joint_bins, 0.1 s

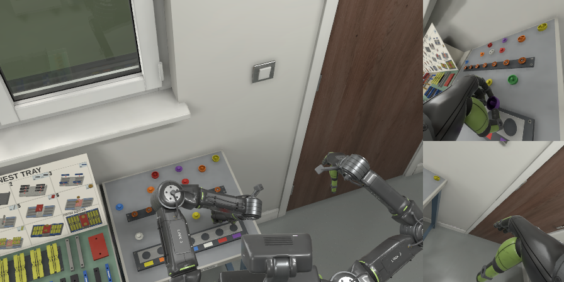R joints 97 63 -60 114 -101 98 -133, 452 -281 1038, 0 0 -100, 100 0 0, 96, tips 15 -12 123, 21 106 124, 4 106 125, -13 107 122, -28 104 102. L joints 110 14 -113 113 83 -101 152, 419 91 845, 2 3 -100, -55 -83 -4, 14, tips 17 -26 106, 18 -66 108, 6 -43 67, -10 -41 60, -21 -41 54. Torso joints 292. Base. Camera -444 207 2406, 62 -5 -78, -8 -100 0

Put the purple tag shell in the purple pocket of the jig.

128 127 128 128 128 129 128 255 128 128 128 128 128 128 128 128 128 128 128 128 128 128 128 125 120 128 126 128 129 134 27 128 129 128 128 128 128 128 128 127 128 128 128 128 128 128 127 128 128 128
